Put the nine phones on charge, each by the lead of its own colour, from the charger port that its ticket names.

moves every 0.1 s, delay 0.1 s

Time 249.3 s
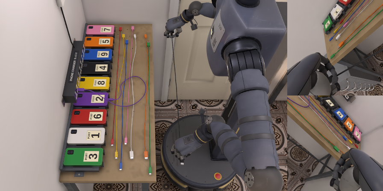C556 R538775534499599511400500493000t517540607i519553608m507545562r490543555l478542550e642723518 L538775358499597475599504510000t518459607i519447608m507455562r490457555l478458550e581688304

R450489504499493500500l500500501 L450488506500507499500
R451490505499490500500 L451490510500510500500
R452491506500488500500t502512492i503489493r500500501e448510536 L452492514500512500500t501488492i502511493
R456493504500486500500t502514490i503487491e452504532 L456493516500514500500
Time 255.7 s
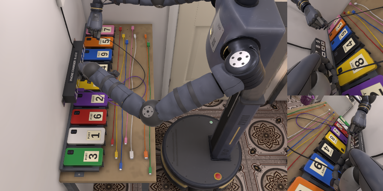C556 R442759515489599495499495400000t518541607i519553608m507545562r490544556l478542551e521710533 L437760447470595501513505401000t518459607i519447609m507455562r490456555l478458550e510709369

L502500500
L502500501500501499500
L501501502500502498500
L500500503500502498500
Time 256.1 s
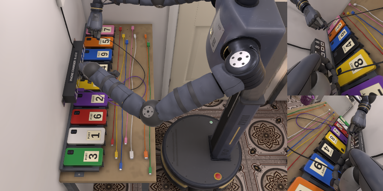C556 R442759515489599495499495400000t518541607i519553608m507545562r490544556l478542551e521710533 L437760447471596501512505401000t518459607i519447609m507455562r490456555l478458551e510709369

L501500502
hold
hold
hold
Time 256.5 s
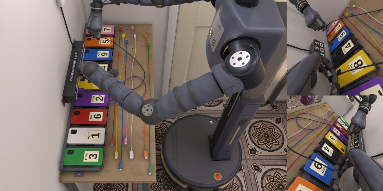C556 R442759515489599495499495400000t518541607i519553608m507545562r490544556l478542551e521710533 L438760448472596501511504401000t518459607i519447609m507455562r490456555l478458551e509709370

hold
L498500500
L497500500
L496499500
L495499500
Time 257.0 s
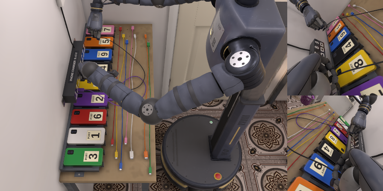C556 R442759515489599495499495400000t518541607i519553608m507545562r490544556l478542551e521710533 L437761448472596501511504401000t518459607i519447609m507455563r490456555l478458551e509709371

L495499500
L495500499500500500500t502486491i503512492
Lt502484489i503514490
Lt503482488i504516489
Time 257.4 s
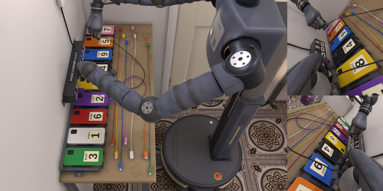C556 R443759515489599495499495400000t518541607i519553608m507545562r490544556l478542551e521710533 L436760448473596501511504401000t518459607i519447608m507455563r490456555l478458551e508708373

Lt503481486i504518487
Lt503479484i504519485
L497500499t504478484i505520485
L498500499
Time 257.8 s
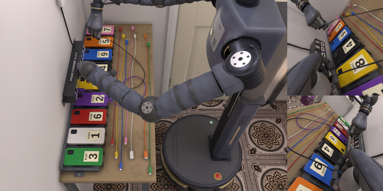C556 R443759515489599495499495400000t518541607i519553608m507545562r490544556l478542551e521710533 L436760448472596501510504401000t518459607i519447608m507455563r490456555l478458551e508708373

L500500499
L502500499
L504500498500499500500
L504500498500498499500t503480485i504518486
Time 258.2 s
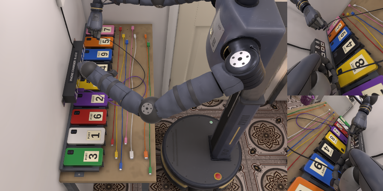C556 R442759515489599495499495400000t518541607i519553608m507545562r490544556l478542551e521710533 L436760448472596501511504401000t518459607i519447608m507455563r490456555l478458551e509708372

L502499498500498499500t502484489i503515490m500500499l500500499
Lt501488492i502511493r500500499
Lt501489493i502510494
Ll501500500
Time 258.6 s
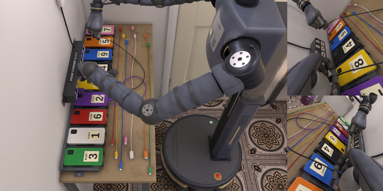C556 R442759515489599495499495400000t518541607i519553608m507545562r490544556l478542551e521710533 L437760447473596501513504401000t518459607i520447609m507455562r490456555l477458550e509708370

Li502510493m500500501r500500501
hold
hold
L502500501l500500501
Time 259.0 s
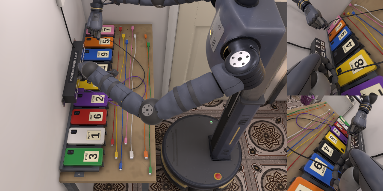C556 R442759515489599495499495400000t518541607i519553608m507545562r490544556l478542551e521710533 L437760447473596501513504401000t518459607i519447609m507455562r490456556l478458550e509708370

L502500501500501501500
L502501501
L501501502500502500500
hold
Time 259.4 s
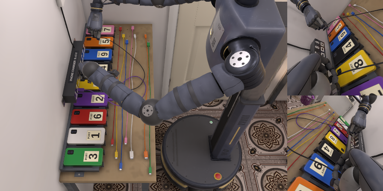C556 R442759515489599495499495400000t518541607i519553608m507545562r490544556l478542551e521710533 L437760448472596501512504401000t518459607i519447609m507455562r490456556l478458551e509709370

hold
hold
hold
hold
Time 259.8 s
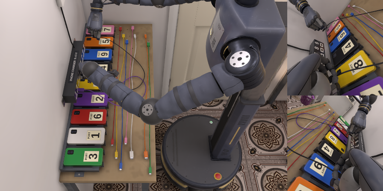C556 R442759515489599495499495400000t518541607i519553608m507545562r490544556l478542551e521710533 L437760448472596501511504401000t518459607i519447609m507455563r490456556l478458551e509709371

L499499500
L498499499500501500500
L496499499
L495500500
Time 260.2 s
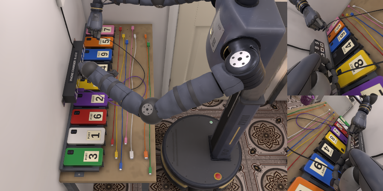C556 R442759515489599495499495400000t518541607i519553608m507545562r490544556l478542551e521710533 L437760448473596501510504401000t518459607i519447609m507455563r490456556l478458551e509709371

L495500500
L495500499t502486491i503512492
Lt502484489i503514490
Lt503482488i504516489
